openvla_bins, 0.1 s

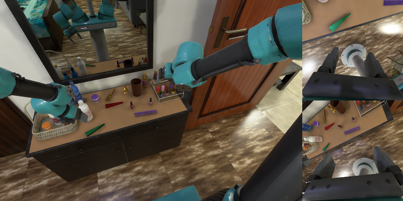R 83 -91 681, -21 25 94, 98 9 20, 94. L -362 94 777, 30 47 83, 95 -11 -28, 64. Camera 868, 0 -67 -74

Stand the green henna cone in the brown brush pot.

128 128 128 128 128 128 255 128 129 135 122 120 106 174
